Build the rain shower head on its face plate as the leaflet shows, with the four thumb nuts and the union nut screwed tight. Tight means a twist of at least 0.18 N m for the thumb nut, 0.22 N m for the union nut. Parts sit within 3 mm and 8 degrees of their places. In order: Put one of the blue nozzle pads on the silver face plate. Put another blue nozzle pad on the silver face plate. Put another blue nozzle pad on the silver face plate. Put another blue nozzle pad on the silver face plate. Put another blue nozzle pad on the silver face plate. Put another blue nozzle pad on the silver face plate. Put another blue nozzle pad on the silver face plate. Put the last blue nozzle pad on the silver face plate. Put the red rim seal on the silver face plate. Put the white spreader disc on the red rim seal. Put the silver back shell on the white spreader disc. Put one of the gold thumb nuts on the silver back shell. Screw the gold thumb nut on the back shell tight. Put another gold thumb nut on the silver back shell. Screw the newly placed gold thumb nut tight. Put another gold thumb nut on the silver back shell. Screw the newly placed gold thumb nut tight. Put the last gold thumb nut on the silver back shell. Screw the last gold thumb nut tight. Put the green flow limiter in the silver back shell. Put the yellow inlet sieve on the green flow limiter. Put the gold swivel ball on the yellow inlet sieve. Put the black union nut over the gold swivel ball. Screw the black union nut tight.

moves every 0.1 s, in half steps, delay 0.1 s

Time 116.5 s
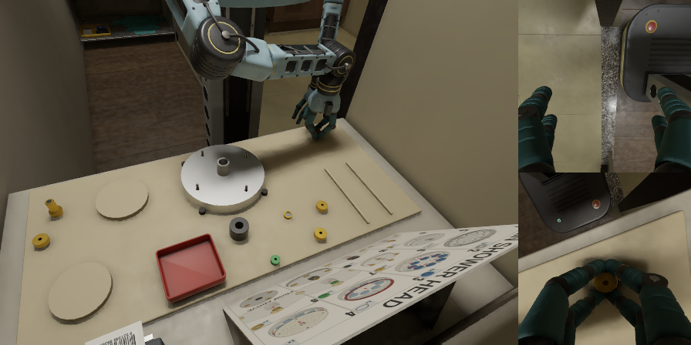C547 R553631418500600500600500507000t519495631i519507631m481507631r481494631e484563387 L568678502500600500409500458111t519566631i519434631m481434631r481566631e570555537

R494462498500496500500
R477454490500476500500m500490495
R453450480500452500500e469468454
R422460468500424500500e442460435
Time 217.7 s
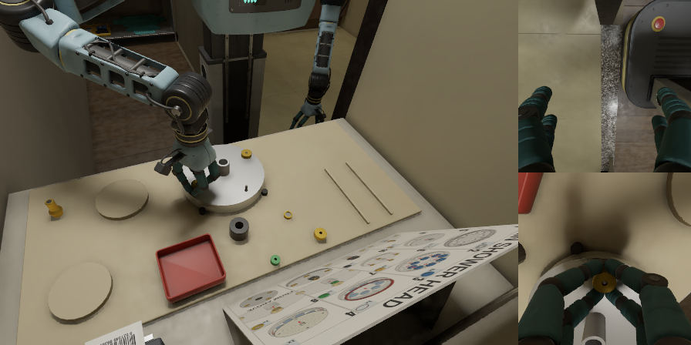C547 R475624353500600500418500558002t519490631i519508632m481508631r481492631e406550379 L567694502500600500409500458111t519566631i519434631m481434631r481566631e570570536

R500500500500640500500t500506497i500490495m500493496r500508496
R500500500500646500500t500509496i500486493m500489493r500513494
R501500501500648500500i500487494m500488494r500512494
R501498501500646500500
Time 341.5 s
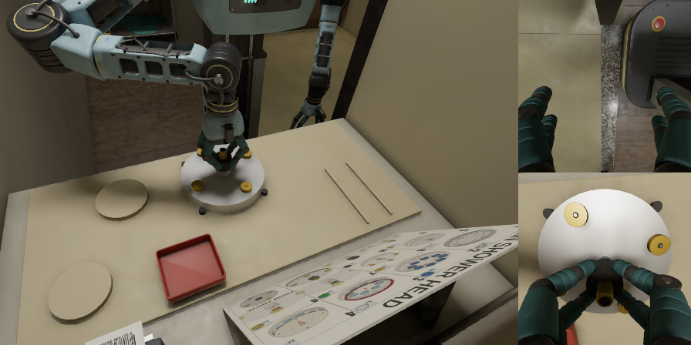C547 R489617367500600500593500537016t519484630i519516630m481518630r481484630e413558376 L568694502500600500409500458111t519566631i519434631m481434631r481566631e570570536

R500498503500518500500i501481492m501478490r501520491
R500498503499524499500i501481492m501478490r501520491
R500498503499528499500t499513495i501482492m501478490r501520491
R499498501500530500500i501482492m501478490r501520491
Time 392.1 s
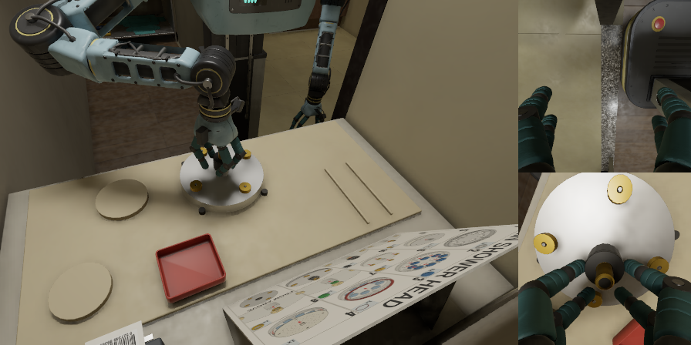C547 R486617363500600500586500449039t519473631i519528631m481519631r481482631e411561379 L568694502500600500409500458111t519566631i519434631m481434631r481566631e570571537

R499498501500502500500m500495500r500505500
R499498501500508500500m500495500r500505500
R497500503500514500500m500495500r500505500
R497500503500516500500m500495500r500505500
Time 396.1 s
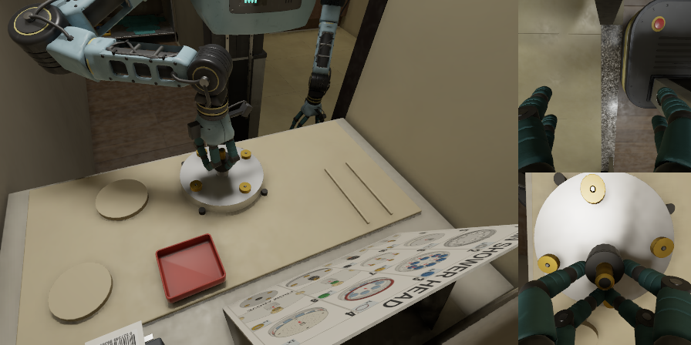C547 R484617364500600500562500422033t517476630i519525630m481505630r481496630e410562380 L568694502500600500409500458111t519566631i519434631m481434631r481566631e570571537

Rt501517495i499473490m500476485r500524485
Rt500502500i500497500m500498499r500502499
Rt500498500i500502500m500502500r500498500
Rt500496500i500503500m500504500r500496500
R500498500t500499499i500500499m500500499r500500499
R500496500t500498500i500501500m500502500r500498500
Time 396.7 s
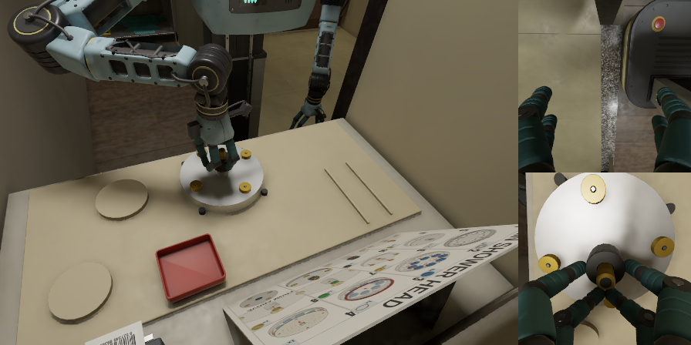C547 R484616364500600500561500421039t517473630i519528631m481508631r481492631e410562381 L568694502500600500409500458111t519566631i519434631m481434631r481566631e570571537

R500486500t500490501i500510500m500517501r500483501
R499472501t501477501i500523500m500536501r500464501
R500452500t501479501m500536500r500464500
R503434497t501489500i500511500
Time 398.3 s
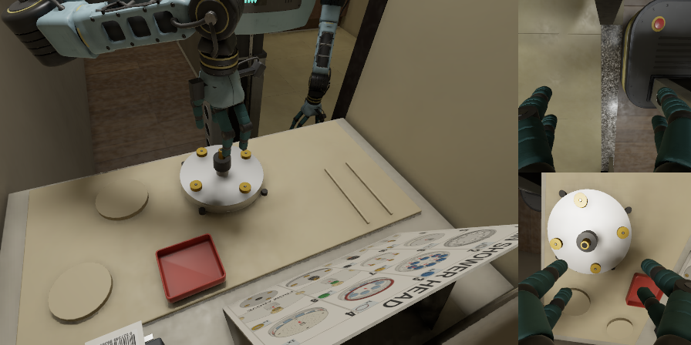C547 R489589356500600500561500421080t519452631i519548631m481547631r481452631e416553372 L568694502500600500409500458111t519566631i519434631m481434631r481566631e570570537

hold
hold
hold
hold
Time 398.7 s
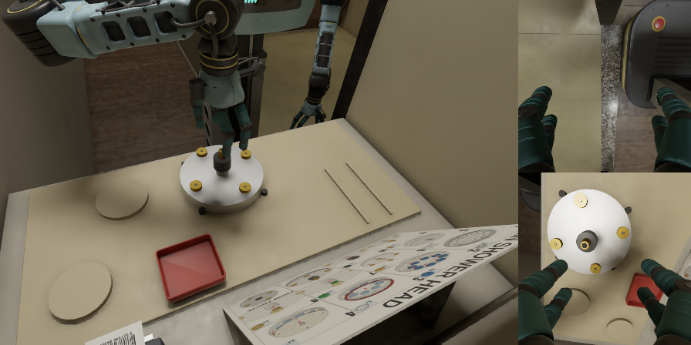C547 R489589356500600500561500421080t519452631i519548631m481547631r481452631e416553372 L568694502500600500409500458111t519566631i519434631m481434631r481566631e570571537

hold
hold
hold
hold
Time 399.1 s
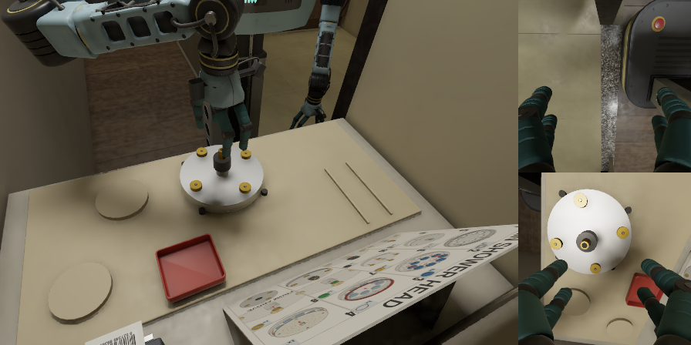C547 R489589356500600500561500421080t519452631i519548631m481547631r481452631e416553372 L568694502500600500409500458111t519566631i519434631m481434631r481566631e570571537

done
